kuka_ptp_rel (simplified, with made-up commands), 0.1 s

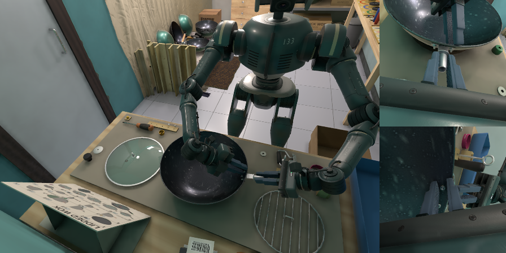R joints 69 13 -69 43 -57 80 -16, 560 2 96, -25 81 -53, -42 40 81, 15. L joints 62 29 -63 58 -53 67 -83, 580 68 105, 0 -90 -43, -100 0 -1, 14. Torso joints 350. Base. Camera 1004 55 748, -63 -35 -69, -40 91 -10

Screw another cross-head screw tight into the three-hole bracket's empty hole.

R: PTP_REL {A1 -0.03, A2 0.44, A3 -0.10, A4 1.08, A5 -0.61, A6 -0.62, A7 -1.15}
L: GRIP(0.0)
